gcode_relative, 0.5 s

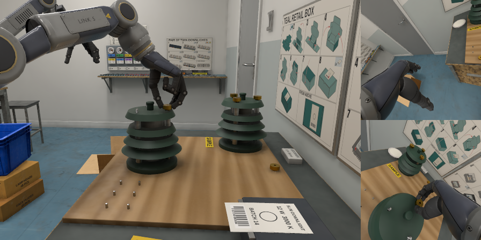R 476 -235 188, -1 1 -100, 90 -44 -1, 17, tips 16 32 124, 24 62 125, 6 65 126, -10 41 57, -22 41 51. L 436 275 289, 0 0 -100, -100 0 0, 96, tips 15 12 123, 21 -106 124, 4 -106 125, -13 -107 122, -28 -104 102. Base. Camera 67 -813 321, 60 76 -25, 79 -62 0

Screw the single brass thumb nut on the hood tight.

T1 G91 G1 X-0.2 Y0.0 Z-0.2 A-0.2 B-0.3 C-47.0 S2.2
T1 M100 (index) -0.5 -0.1 -0.2
T1 M100 (ring) 0.3 1.3 -0.9
T1 M100 (little) -0.5 1.3 -1.1
T2 G91 G1 X0.0 Y-0.4 Z0.1
